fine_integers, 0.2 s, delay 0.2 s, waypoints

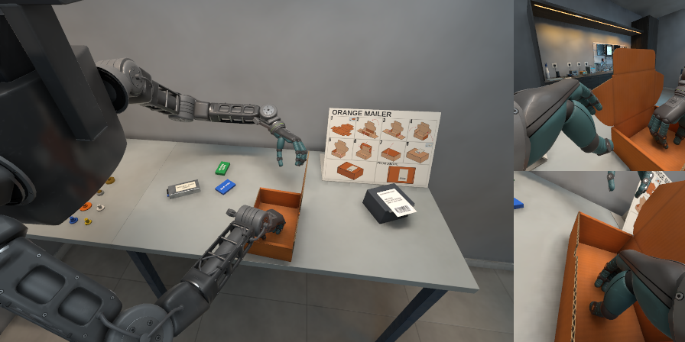R 472 101 867, -5 4 -100, 55 84 1, 27, tips 14 26 124, 21 68 125, 4 68 125, -12 69 121. L 537 316 1005, 6 -68 -73, -83 38 -41, 57, tips 15 -11 125, 21 -83 126, 4 -83 125, -12 -84 122. Base. Camera 505 -424 1607, -9 75 -66, 99 10 -2
47218,10089,86715,-8772,-29556,-416,2716,1419,2606,12373,2094,6816,12475,394,6829,12460,-1241,6902,12121,53658,31644,100542,12857,-23486,9571,5701,1469,-1090,12459,2107,-8300,12551,369,-8283,12509,-1245,-8355,12152,0,0,0

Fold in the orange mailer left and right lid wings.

47059,9669,85775,-8906,-29453,-259,3307,1421,2501,12487,2095,6914,12571,293,7718,12865,-1237,6873,12118,54193,33193,101431,14419,-19944,10404,5699,1473,-1084,12459,2102,-8323,12549,374,-8346,12506,-1241,-8374,12153,-13,28,3
